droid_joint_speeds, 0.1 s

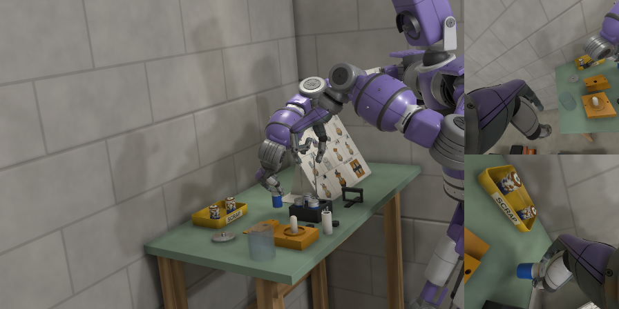R joints 106 19 -119 69 -108 103 -81, 509 -238 83, -49 -31 -82, 54 -84 0, 15, tips 15 26 125, 15 68 126, 7 43 64, -10 42 57. L joints 85 54 -44 116 67 -87 31, 498 192 296, 1 -1 -100, -94 34 -1, 20, tips 15 -23 124, 15 -72 126, 6 -43 74, -10 -41 66. Torso joints 485. Base. Camera 823 1494 643, -10 -97 -23, -99 13 -11

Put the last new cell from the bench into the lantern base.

[0.54, 0.32, 0.05, 1.22, -0.06, 0.23, 0.03, 1.00, 0.000, 0.019, -0.010, 0.001, -0.012, -0.011, 0.000, 0.000, 0.000, 0.000, 0.011, -0.010, 0.00, 0.00, 0.00, -0.01, 0.00, 0.01, -0.01, 0.79, 0.000, 0.000, 0.000, 0.000, 0.000, 0.000, 0.000, 0.000, 0.000, 0.000, 0.000, 0.000, 0.000, 0.000, 0.000, 0.00]
